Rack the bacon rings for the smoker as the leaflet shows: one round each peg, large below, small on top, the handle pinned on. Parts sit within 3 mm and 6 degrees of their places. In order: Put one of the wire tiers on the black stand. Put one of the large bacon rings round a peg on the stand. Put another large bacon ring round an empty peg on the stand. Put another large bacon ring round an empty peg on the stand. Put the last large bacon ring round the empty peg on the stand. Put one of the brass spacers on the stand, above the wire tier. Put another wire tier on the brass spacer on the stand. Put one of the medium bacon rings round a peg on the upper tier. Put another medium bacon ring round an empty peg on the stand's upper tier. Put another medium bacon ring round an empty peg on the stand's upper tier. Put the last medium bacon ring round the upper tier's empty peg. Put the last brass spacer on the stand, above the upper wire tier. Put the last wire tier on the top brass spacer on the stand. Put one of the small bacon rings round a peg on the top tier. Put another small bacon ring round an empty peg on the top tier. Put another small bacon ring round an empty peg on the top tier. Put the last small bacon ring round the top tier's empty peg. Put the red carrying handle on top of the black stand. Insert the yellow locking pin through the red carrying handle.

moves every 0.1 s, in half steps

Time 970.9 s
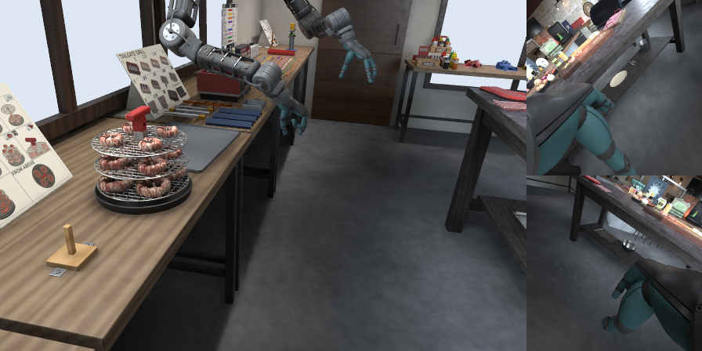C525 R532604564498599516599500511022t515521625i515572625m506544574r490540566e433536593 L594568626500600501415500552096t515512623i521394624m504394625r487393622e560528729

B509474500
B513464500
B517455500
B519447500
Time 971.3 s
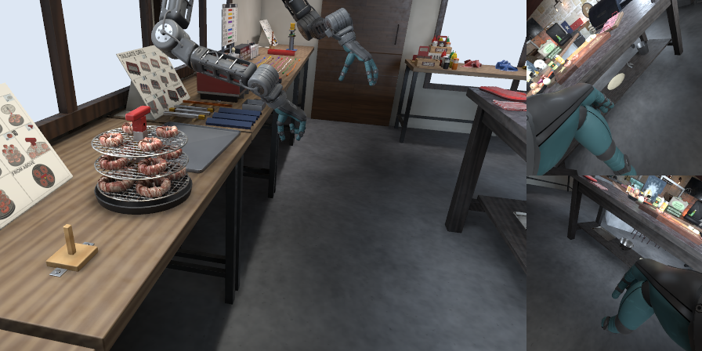C525 R528604548498599516599500511022t515521625i515572625m506544574r490540566e430536579 L591567609500600500415500552096t515512623i521394624m504394625r487393622e558528715

B521441500
B523437500
B524435500
B524434500
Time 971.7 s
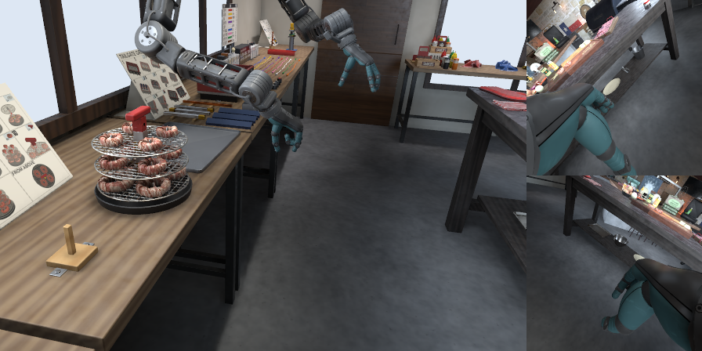C525 R523604520498599516599500511022t515521625i515572625m506544574r490540566e424536553 L585567582500600500415500552096t515512623i521394624m504394625r487393622e552528688

B523435500
B522438500
B521443500
B519450500
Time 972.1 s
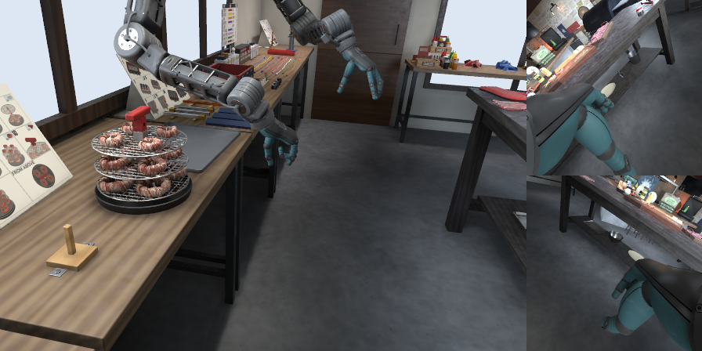C525 R517604496498599516599500511022t515521625i515572625m506544574r490540566e419536526 L580567558500600500415500552096t515512623i521394624m504394625r487393622e546528661

B515457501
B512466501
B509477500
B505488499
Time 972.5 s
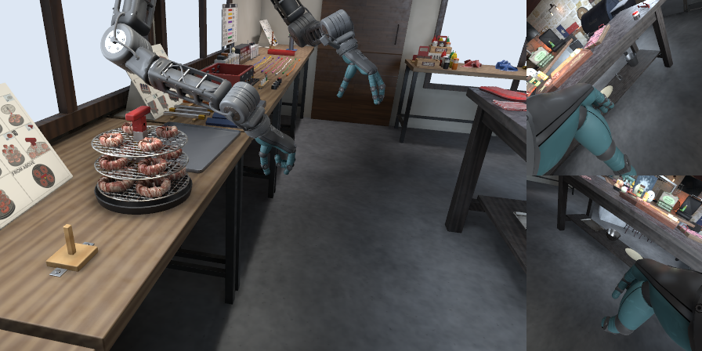C525 R515604480498599515599500511022t515521625i515572625m506544574r490540566e416536510 L577567542500600500415500552096t515512623i521394624m504394625r487393622e543528646

hold
hold
hold
hold
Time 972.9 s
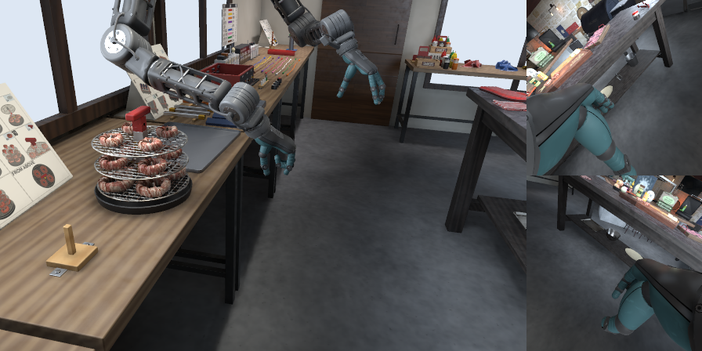C525 R514604480498599516599500511022t515521625i515572625m506544574r490540566e416536509 L577567542500600500415500552096t515512623i521394624m504394625r487393622e543528645

hold
hold
R485500514500492500500t500502500i500498500
R469500530503482501500t500501500i500499500
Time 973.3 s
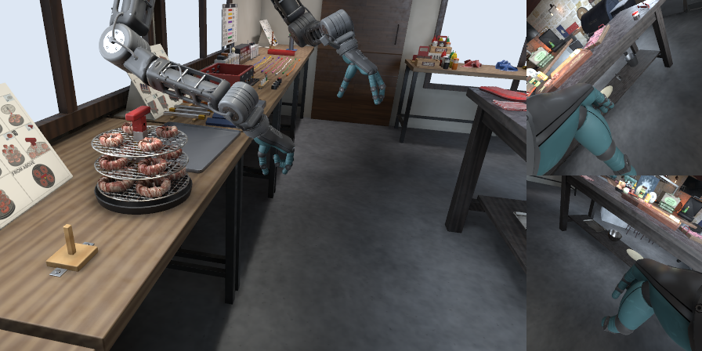C525 R513604482497599515599500515020t515522625i515572626m506544574r490540566e415536509 L577567542500600500415500552096t515512623i521394624m504394625r487393622e543528645

R451500546503472501500
R442500554504466500500
R437500560506462501500
R435500561504462502500
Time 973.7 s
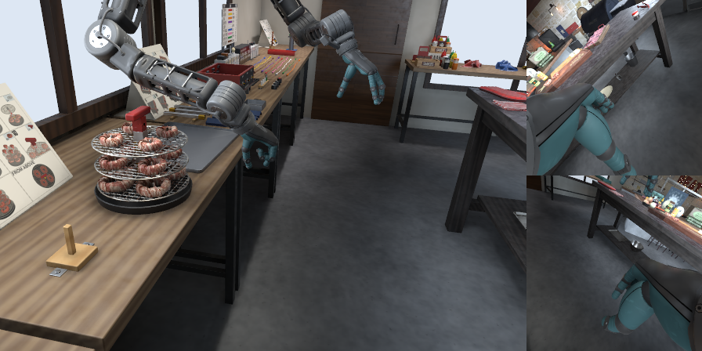C525 R500604493493598517592500538020t515522625i515571626m506544574r490540566e406533509 L577567542500600500415500552096t515512623i521394624m504394625r487393622e543528645

R437500560504462502500
R435500561504462502500
R437500560506462501500
R437500560504462502500
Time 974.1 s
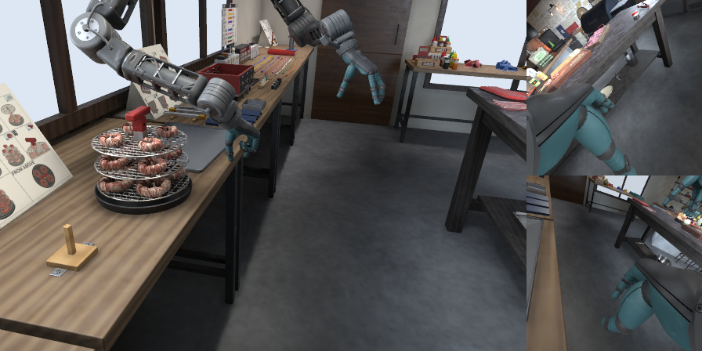C525 R487604506487598517579500562020t515522625i515571626m506544574r490540566e398530509 L577567542500600500415500552096t515512623i521394624m504394625r487393622e543528645

R437500560505462504500
R435500561505460504500
R435500561504462502500
R435500561502462503500
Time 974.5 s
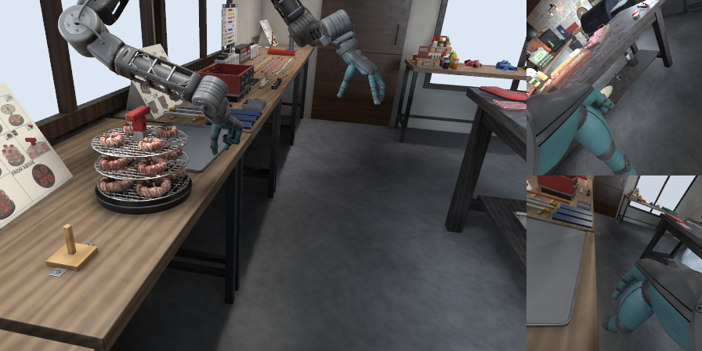C525 R473604519481597514559500581020t515522625i515571626m506544574r490540566e391526508 L577567542500600500415500552096t515512623i521394624m504394625r487393622e543528645

R436500563503462505500
R438500562503462505500e481488503
R438500562502462503500
R436502563502462503500
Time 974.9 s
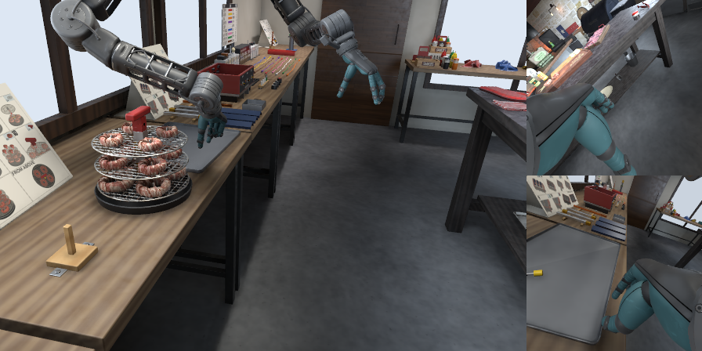C525 R460604531475596509535500594020t515522625i515571626m506544574r490540566e387523508 L577567542500600500415500552096t515512623i521394624m504394625r487393622e543528645

R435504561500462504500
R436508563500462504500
R436514563500462504500
R436520563500462504500
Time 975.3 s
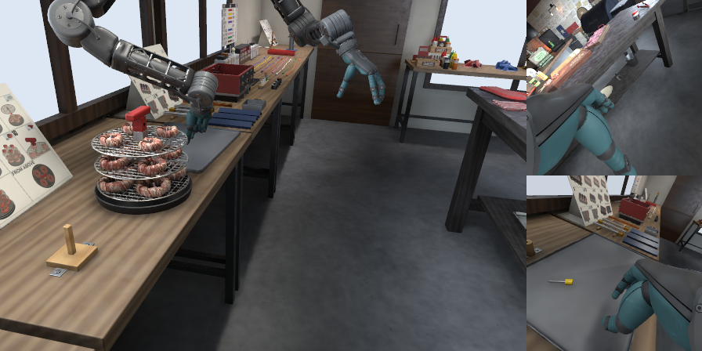C525 R446606544470595502508501600020t515522625i515571626m506544574r490540566e384521508 L577567542500600500415500552096t515512623i521394624m504394625r487393622e543528645

R436526563500462504500
R436530563500462504500
R438532562500464504500e500518526
R441532560500464504500e501520531
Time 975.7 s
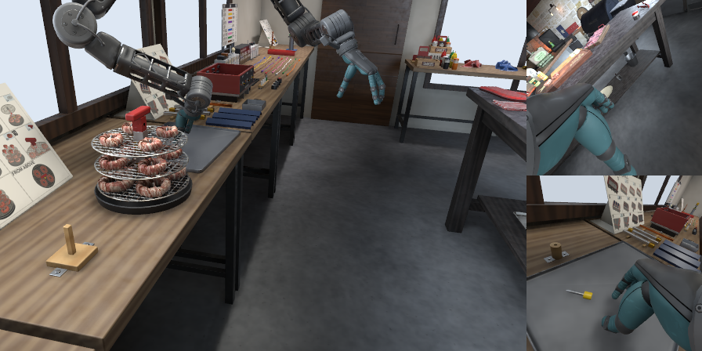C525 R433612556468594494481500598020t515522625i515571626m506544574r490540566e384523512 L577567542500600500415500552096t515512623i521394624m504394625r487393622e543528645

R452526550499472503500
R465518535499480503500
R482508516
R494502506500496500500
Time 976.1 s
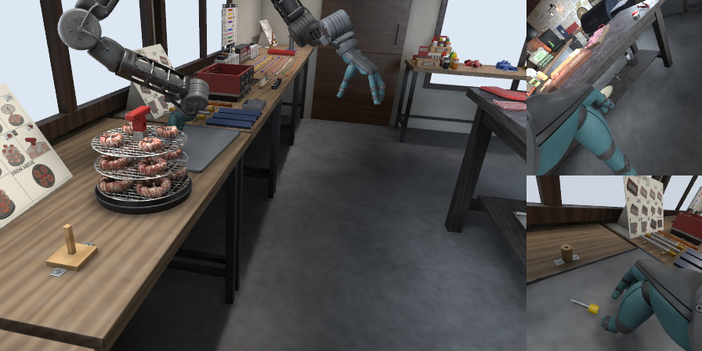C525 R427616562467594489469500595020t515522625i515571626m506544574r490540566e384526516 L577567542500600500415500552096t515512623i521394624m504394625r487393622e543528645

R500500500
hold
R499502498
R489508498500498500500
R478518493500496500500
